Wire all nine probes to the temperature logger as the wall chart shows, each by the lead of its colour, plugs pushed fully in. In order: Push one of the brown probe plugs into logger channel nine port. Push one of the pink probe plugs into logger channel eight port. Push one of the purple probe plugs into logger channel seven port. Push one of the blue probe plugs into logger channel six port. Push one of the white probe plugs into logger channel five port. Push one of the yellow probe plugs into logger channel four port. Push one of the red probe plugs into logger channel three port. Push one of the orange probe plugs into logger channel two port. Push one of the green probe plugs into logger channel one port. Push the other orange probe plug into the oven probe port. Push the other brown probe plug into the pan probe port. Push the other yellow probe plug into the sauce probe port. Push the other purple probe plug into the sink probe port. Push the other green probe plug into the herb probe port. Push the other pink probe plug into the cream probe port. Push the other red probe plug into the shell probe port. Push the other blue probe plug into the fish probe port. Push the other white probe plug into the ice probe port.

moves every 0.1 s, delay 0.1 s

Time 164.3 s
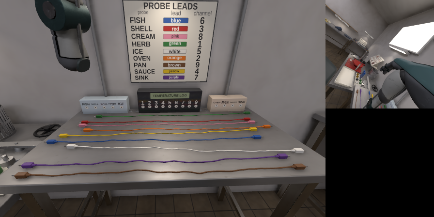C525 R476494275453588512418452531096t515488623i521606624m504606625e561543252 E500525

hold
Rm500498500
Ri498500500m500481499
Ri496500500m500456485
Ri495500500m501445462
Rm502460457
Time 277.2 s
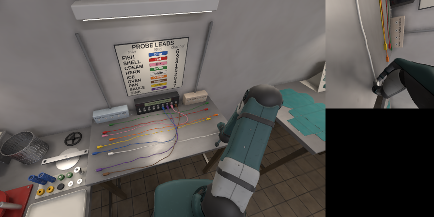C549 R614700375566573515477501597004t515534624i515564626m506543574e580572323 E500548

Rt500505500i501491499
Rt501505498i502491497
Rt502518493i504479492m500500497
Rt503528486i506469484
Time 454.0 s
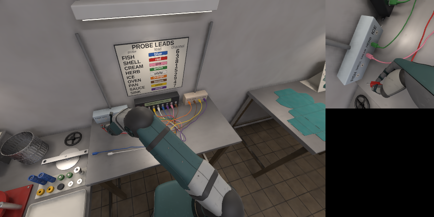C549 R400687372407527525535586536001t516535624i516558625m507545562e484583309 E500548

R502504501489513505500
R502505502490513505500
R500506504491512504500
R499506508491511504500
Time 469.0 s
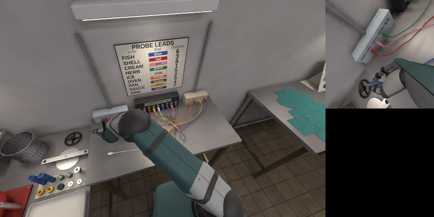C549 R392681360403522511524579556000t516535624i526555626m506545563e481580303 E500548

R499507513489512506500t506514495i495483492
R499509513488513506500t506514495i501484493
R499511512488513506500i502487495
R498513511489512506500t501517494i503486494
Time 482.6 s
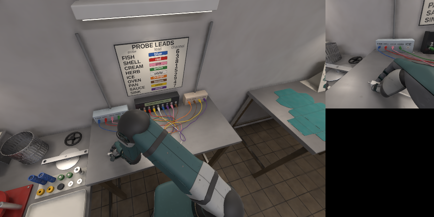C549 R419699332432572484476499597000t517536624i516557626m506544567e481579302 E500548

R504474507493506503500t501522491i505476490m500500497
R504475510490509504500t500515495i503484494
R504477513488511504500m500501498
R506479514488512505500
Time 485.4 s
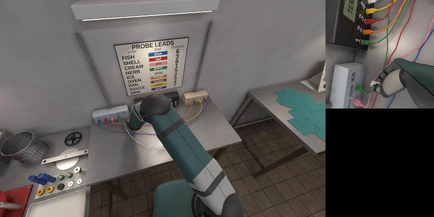C549 R433691387417531546543589516001t517536624i517557626m507545562e496576316 E500548

R497505519t502520493i503478491
R498503512500501500500t500519493
R499501506t500516495i503482493m500499501
hold
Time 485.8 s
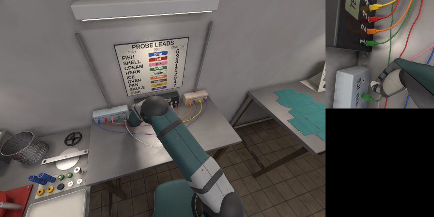C549 R431693394419531549543589513001t516535624i516557626m507546562e495582319 E500548

R501499500
hold
hold
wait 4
R500499502499501501500
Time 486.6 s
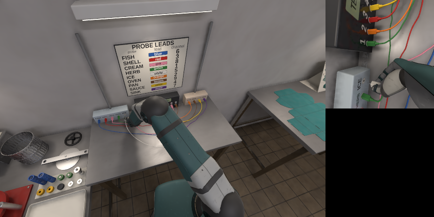C549 R432693394419531549543589514001t516535625i516557626m507545563e495582320 E500548

R500499504499503501500
R500499504498503501500
R500499503498503501500
R500499504
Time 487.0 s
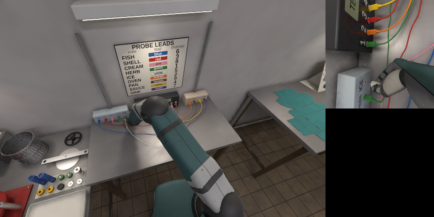C549 R432693395420531551542590510001t516535625i516557626m507545563e495582320 E500548

R499500505
R499500505
R499500505
R499500505
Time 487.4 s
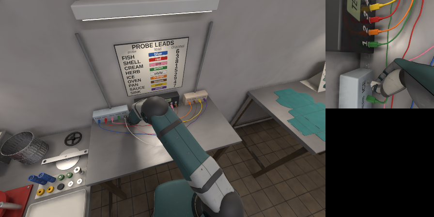C549 R431692397420531552542591509001t516535625i516557626m507545563e495583320 E500548

R499500505
Rt502520493i504479492
Rt502523491i504476490
R499499502t503526489i505473487
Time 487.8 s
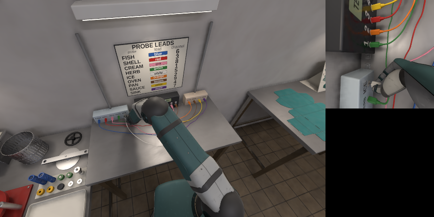C549 R431693399421532552542590509001t515535624i516557626m507545563e495584321 E500548

Rt504529487i506469485
Rt504532485i505466482
Rt505533484i507465481
R498498503
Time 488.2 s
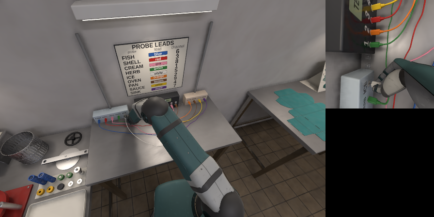C549 R431693399421532552542590509000t514536624i516557626m507545563e495584321 E500548

R497497505
R496496506
R496496506501500500500
R496496508
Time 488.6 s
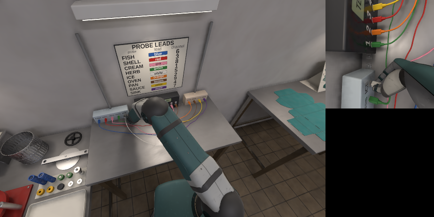C549 R430692400421532552542590509000t515537624i516558626m507545563e495585321 E500548

R495496509
R495496509
R495496509
hold
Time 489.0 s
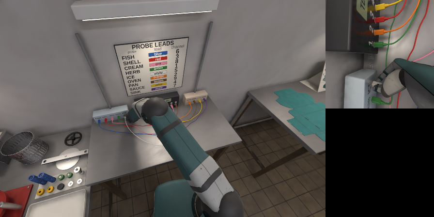C549 R430692401421532552543590509000t513537624i516558626m507545563e495585322 E500548

hold
hold
R498498503t506529487i507467483m500500501
R500499500t504515494i503482492m500501503
Rt503498500i501500498m500499508
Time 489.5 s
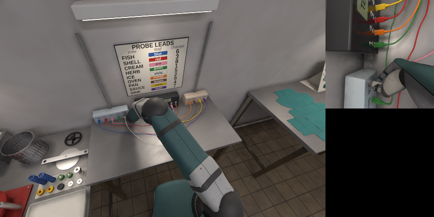C549 R430692402421532552542590509000t513537624i516558626m507545563e495586322 E500548

R499499501t502492501i500506499m500499509
Rt502492500i499506499
R500500500t501493501i499505500m500499504
Rt500497500i499502500m499500502
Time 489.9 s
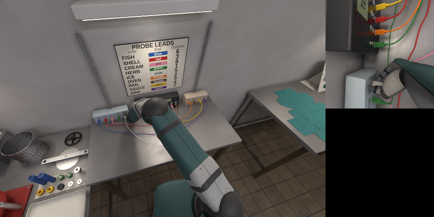C549 R430692402421531552542590509007t515531624i516563625m507544572e495586322 E500548

Rt500499500
Rt500501500i500499500
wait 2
R508495493500499499500t500496500i500505500
R515487485
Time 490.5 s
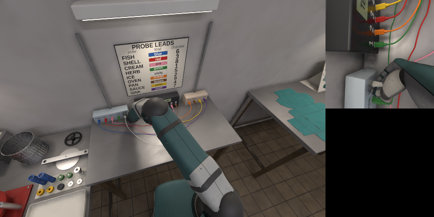C549 R430692401421531552542590510010t515529625i515565625m506544574e495586322 E500548

R515476480502496498500t500496500i500504500
R512468477504492496500
R516464476504491494500
R525466478504491493500
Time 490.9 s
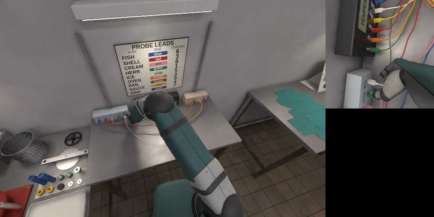C549 R436683393419533548544588515017t515525625i515569625m506544574e499573317 E500548

R537475484505493493500
R546485491505496494500
R550492496504498494500
R552494497504499493500
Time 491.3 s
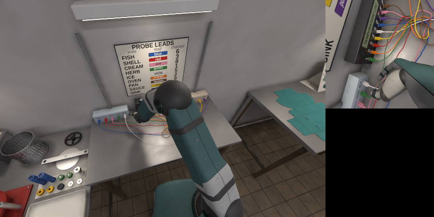C549 R451672386418537543551582526017t515524625i515569625m506544574e509559310 E500548

R553494497503500493500
R553494497503500493500
R553495498503500493500
R554495498503501493500
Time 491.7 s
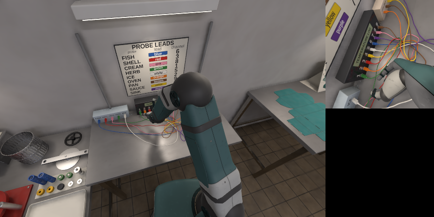C549 R474669385421543544558575531017t515524625i515569625m506544574e520552308 E500548

R553496497503502494500
R553497497503502493500
R554497498502502493500
R554497498501502493500
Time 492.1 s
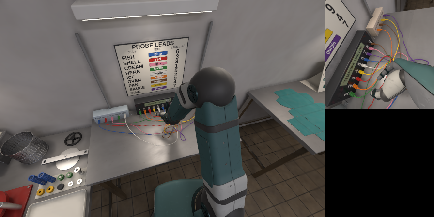C549 R497667383426549547566567534017t515524625i515569625m506544574e530547306 E500548

R554497497501503493500
R554497497501503493500
R554497498501503492500
R555497498501503492500
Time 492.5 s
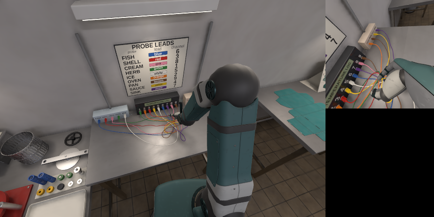C549 R520666382434555551574559532017t515524625i515569625m506544574e539544303 E500548

R555497497500504492500
R555497497500504493500
R555497497500504492500
R555496497499504492500
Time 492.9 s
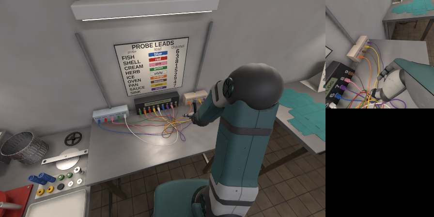C549 R543665381443562554582550529017t515524625i515569625m506544574e547542300 E500548

R555496497498503492500
R555497497498503493500
R555497498498503493500
R553497497498503493500
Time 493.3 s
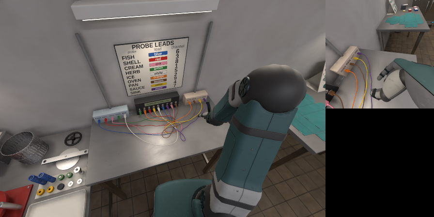C549 R566664380453569555588541524017t515524625i515569625m506544574e554542298 E500548

R548497497498503494500
R541498498498502495500
R532498498498501496500
R524499498499501497500
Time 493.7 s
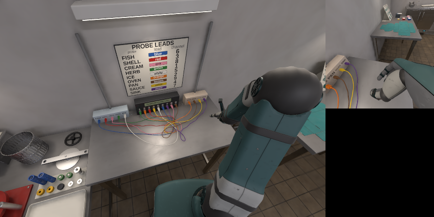C549 R586663379461574554592534520017t515524625i515569625m506544574e561543298 E500548

R514500498
hold
hold
hold
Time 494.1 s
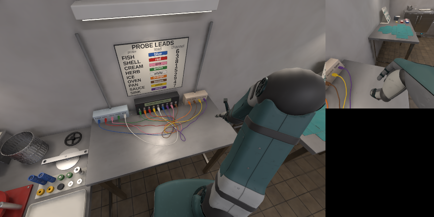C549 R592663379463576554593532519017t515524625i515569625m506544574e563543297 E500548

hold
hold
R501499501
hold
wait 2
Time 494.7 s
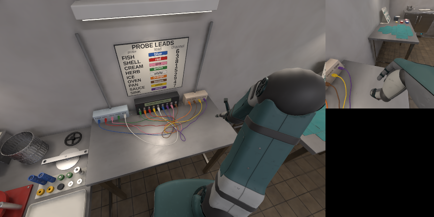C549 R593663379463576554593532519017t515524625i515569625m506544574e563543297 E500548

hold
hold
hold
hold
